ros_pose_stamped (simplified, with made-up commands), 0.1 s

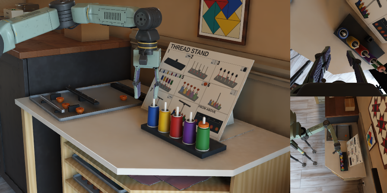R 659 -281 155, 1 0 -100, 58 -82 1, 48. Base. Camera -231 -1182 538, 67 68 -30, 72 -69 2
pose: {position: {x: 0.6589, y: -0.2811, z: 0.1554}, orientation: {x: 0.953, y: 0.303, z: 0.003, w: 0.003}}
gripper: {position: 0.0480}
base: {forward: 0.0000, left: 0.0000, turn_left: 0.000}

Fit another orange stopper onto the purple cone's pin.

pose: {position: {x: 0.6535, y: -0.2380, z: 0.1464}, orientation: {x: 0.926, y: 0.377, z: -0.001, w: -0.001}}
base: {forward: 0.0001, left: 0.0000, turn_left: 0.000}
